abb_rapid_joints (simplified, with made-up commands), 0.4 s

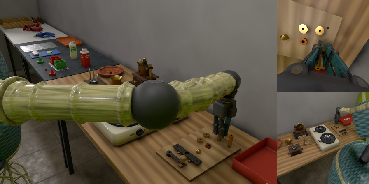R joints 104 59 63 76 101 77 -70, 830 -570 61, 1 0 -100, 99 -10 1, 12. Torso joints 631. Base. Camera 22 -1004 667, 57 69 -44, 77 -64 -1
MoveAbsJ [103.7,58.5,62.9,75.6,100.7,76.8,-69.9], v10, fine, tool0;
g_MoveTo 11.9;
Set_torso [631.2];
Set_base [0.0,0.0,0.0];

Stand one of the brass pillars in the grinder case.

MoveAbsJ [104.2,58.6,62.9,75.7,100.7,77.3,-69.8], v10, fine, tool0;
g_MoveTo 0.3;
Set_base [0.1,0.0,0.0];
